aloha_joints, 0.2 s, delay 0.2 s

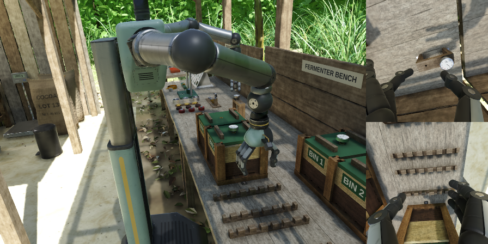R joints 105 72 -126 115 -69 -5 -56, 414 -406 195, 0 -1 -100, -99 -10 0, 90, tips 0 -55 145, 23 53 146, 0 53 147, -23 53 147. L joints 103 56 -125 73 -68 14 3, 562 501 223, 1 0 -100, 25 97 0, 57, tips 0 38 145, 23 -102 129, 0 -37 147, -23 -102 129. Torso joints 842. Base. Camera 152 -1165 690, 2 93 -38, 99 -6 -8
[1.793, 0.976, -2.187, 1.272, -1.179, 0.241, 0.051, 0.45, 0.000, 0.038, 0.145, 0.023, -0.102, 0.129, 0.000, -0.037, 0.147, -0.023, -0.102, 0.129, 1.826, 1.261, -2.192, 1.999, -1.199, -0.089, -0.974, 0.71, 0.000, -0.055, 0.145, 0.023, 0.053, 0.146, 0.000, 0.053, 0.147, -0.023, 0.053, 0.147, 0.842, 0.000, 0.000, 0.000]

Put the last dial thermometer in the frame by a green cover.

[1.648, 0.901, -2.160, 0.935, -1.143, 0.337, -0.151, 0.46, 0.000, 0.038, 0.145, 0.023, -0.102, 0.129, 0.000, -0.037, 0.147, -0.023, -0.102, 0.129, 1.826, 1.262, -2.192, 2.000, -1.200, -0.090, -0.974, 0.72, 0.000, -0.055, 0.145, 0.023, 0.053, 0.147, 0.000, 0.053, 0.147, -0.023, 0.053, 0.147, 0.842, 0.000, 0.000, 0.000]
